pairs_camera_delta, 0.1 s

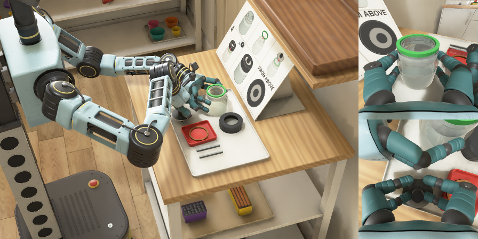R 27 -33 1755, 36 49 79, 60 53 -60, 14, tips 19 -15 109, 19 16 109, -19 17 109, -19 -20 109. L 125 -70 1760, 71 60 -37, -69 52 -50, 66, tips 19 40 131, 19 -42 131, -19 -45 131, -19 43 131. Camera 1222, -5 -72 -69

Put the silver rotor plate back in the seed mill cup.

R: position x=+0 y=+0 z=+0 rotation rx=+0.0 ry=-0.1 rz=+0.0 grip=-8 thumb thumb_x=+0 thumb_y=+3 thumb_z=-4 index index_x=+0 index_y=-6 index_z=-5 middle middle_x=+0 middle_y=-7 middle_z=-5 ring ring_x=+0 ring_y=+10 ring_z=-5 | L: position x=+0 y=+1 z=+1 rotation rx=-0.2 ry=+0.0 rz=+0.0 grip=-15 thumb thumb_x=-1 thumb_y=-34 thumb_z=-7 index index_x=+7 index_y=+49 index_z=-18 middle middle_x=+7 middle_y=+56 middle_z=-18 ring ring_x=+7 ring_y=-50 ring_z=-18
